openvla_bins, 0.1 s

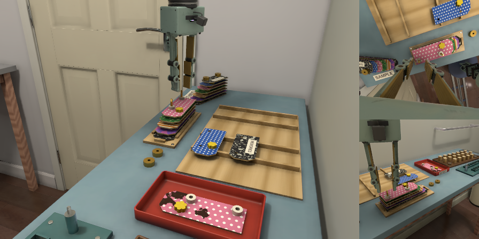R 7 -126 932, -1 91 41, -72 28 -64, 44. Camera 1302, 1 -91 -41

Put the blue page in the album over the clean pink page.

131 129 119 128 137 132 108
